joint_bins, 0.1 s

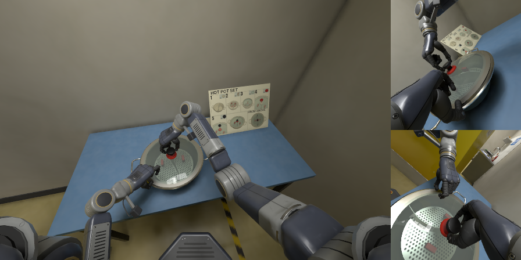R joints -24 53 -5 50 40 -95 -74, 495 121 934, 0 -1 -100, -31 95 -1, 24, tips 15 20 125, 15 74 125, 7 44 74, -10 40 66, -22 39 59. L joints -1 -22 21 117 56 -59 -60, 383 185 880, 32 -19 -93, -80 48 -37, 15, tips 19 -24 105, 18 -64 108, 6 -43 74, -10 -40 66, -22 -39 59. Torso joints 629. Base. Head 0 47. Camera 112 1 1490, 68 0 -73, 0 -100 0

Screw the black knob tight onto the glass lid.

128 128 128 128 128 128 128 19 128 133 127 129 124 127 128 128 126 128 128 125 129 129 126 128 128 128 128 128 128 128 50 128 128 128 128 128 128 128 128 128 128 128 128 128 128 128 128 128 128 128 128 128
